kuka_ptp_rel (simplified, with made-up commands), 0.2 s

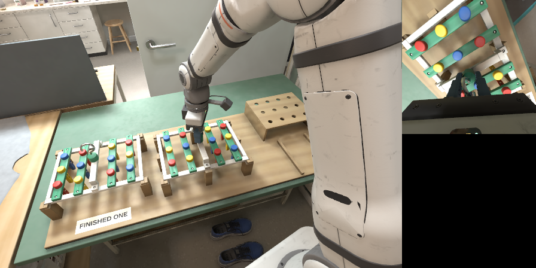R joints 0 25 112 0 43 131, 540 4 142, -1 0 -100, -76 65 0, 27. Torso joints 543. Base. Camera 104 221 632, 63 -33 -70, -49 -87 -3

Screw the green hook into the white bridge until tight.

PTP_REL {A1 -0.01, A2 -0.03, A3 0.04, A4 0.00, A5 0.00, A6 0.23}
GRIP(20.9)
